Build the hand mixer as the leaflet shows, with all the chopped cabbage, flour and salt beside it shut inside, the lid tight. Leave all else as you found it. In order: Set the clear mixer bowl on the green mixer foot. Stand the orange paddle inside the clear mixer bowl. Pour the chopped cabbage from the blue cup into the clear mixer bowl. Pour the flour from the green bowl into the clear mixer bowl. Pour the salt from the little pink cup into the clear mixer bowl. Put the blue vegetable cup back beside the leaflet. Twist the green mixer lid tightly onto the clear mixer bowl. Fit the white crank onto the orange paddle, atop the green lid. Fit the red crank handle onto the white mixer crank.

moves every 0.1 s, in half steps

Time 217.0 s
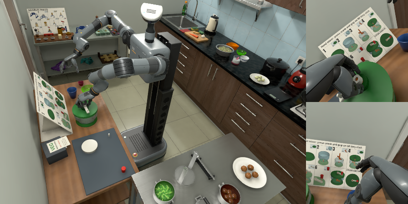C541 R370713553510587452402500480090t517493624i528600625m506600625r487540566e430643654 L407740494490599503595509531035t517478623i526427625m506426625r487458559e477631453

Lt501505501i500497500m500497500r500502507
Lm500501500r500501505
Lr500500504
hold
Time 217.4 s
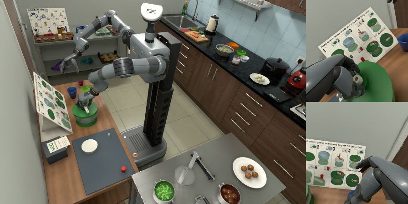C541 R370713553510587452402500480090t517493624i528600625m506600625r487540566e430643654 L407740494490599503595509531038t517481624i526426625m506426625r487460565e477631453

Lr500500502
hold
hold
hold
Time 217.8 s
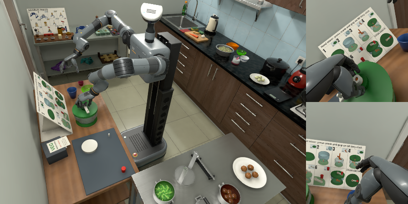C541 R370713553510587452402500480090t517493624i528600625m506600625r487540566e430643654 L407740494490599503595509531038t517480624i526426625m506426625r487460567e477631453

hold
hold
hold
hold
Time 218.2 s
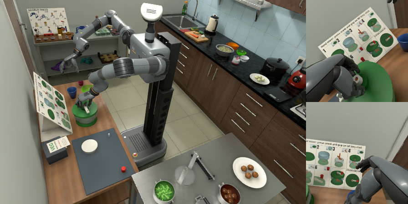C541 R370713553510587452402500480090t517493624i528600625m506600625r487540566e430643654 L407740494490599503595509531038t517480624i526426625m506426625r487460567e477631453

hold
hold
hold
hold
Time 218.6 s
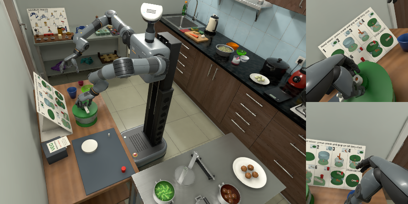C541 R370713553510587452402500480090t517493624i528600625m506600625r487540566e430643654 L407740494490599503595509531038t517480624i526426625m506426625r487460567e477631453

L500480500
L502460499500498500500
L510444492500494500500
L519440479500488500500e534454494
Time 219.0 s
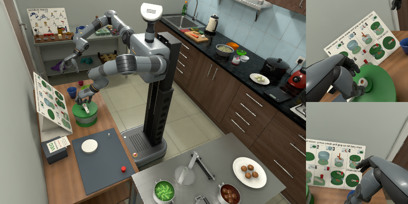C541 R370713553510587452402500480090t517493624i528600625m506600625r487540566e430643654 L409731493489599503594509534038t517480624i526426625m506426625r487460567e480626453

L532462463501478502500e536468487
L544490449501468502500
L548504443501464502500
L550506442501464502500
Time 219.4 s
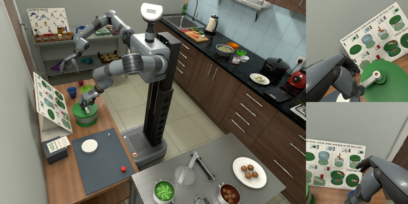C541 R370713553510587452402500480090t517493624i528600625m506600625r487540566e430643654 L418728482487599501583510555038t517480624i526426625m506426625r487460567e488622448

L548506443500464500500
L548508445500464500500
L548512445500464500500
L546514444501464502500
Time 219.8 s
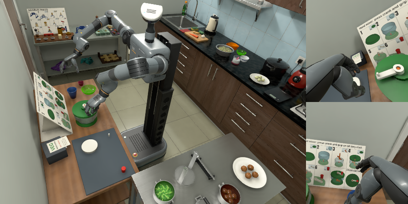C541 R370713553510587452402500480090t517493624i528600625m506600625r487540566e430643654 L428730469486599498565511575038t517480624i526426625m506426625r487460567e494623443

L546516444501464502500
L548516443498464501500e521508487
L547516446498464501500e519508488
L545518446501464502500e522510486
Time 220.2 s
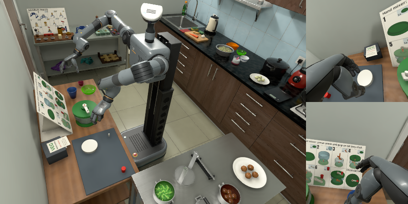C541 R370713553510587452402500480090t517493624i528600625m506600625r487540566e430643654 L438734457485599494542511590038t517480624i526426625m506426625r487460567e500626440

L545520446501466502500
L547520446501466502500
L547520446501464502500
L547522446501464502500
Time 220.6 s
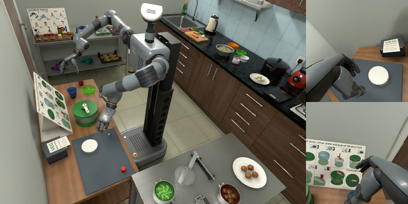C541 R370713553510587452402500480090t517493624i528600625m506600625r487540566e430643654 L448738445486599491516511598038t517480624i526426625m506426625r487460567e505629437

L546522444500464500500
L545522446501464502500
L543522447501464502500
L545524446501464502500
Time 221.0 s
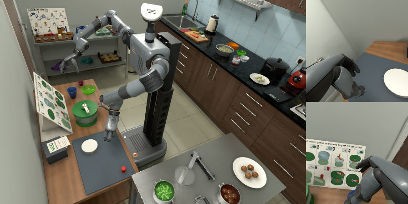C541 R370713553510587452402500480090t517493624i528600625m506600625r487540566e430643654 L458743433487598488489510599038t517480624i526426625m506426625r487460567e511632434

L545522446501464502500
L545522446501464502500
L545522446501466502500e528524490
L545522446501466502500e533524491
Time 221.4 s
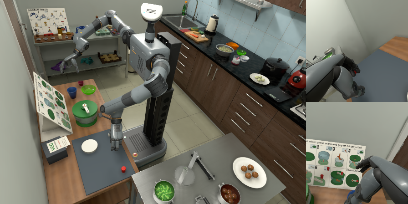C541 R370713553510587452402500480090t517493624i528600625m506600625r487540566e430643654 L468748421489598486463509592038t517480624i526426625m506426625r487460567e517637432

L545522446501464502500e526518494
L545522446501464502500e516514496
L544520445501464502500
L545520446501466502500
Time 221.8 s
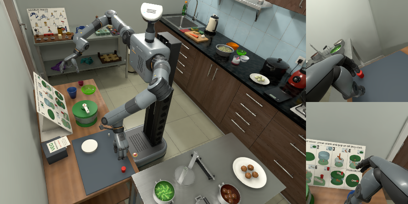C541 R370713553510587452402500480090t517493624i528600625m506600625r487540566e430643654 L478753408492598483439508579038t517480624i526426625m506426625r487460567e521640430

L543520447501466502500
L540518451501468502500
L531514461501474502500
L523508473500482500500
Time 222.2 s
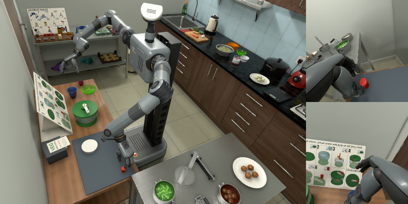C541 R370713553510587452402500480090t517493624i528600625m506600625r487540566e430643654 L486756399494598482423507564038t517480624i526426625m506426625r487460567e524643430

L512504486
L503502497500498500500
hold
hold
L500512500
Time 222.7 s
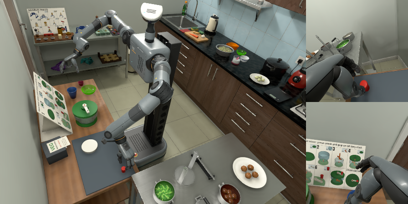C541 R370713553510587452402500480090t517493624i528600625m506600625r487540566e430643654 L487757398495598482422507562038t517480624i526426625m506426625r487460567e524644430

L500524500
L499532498
L497534499
L497532499
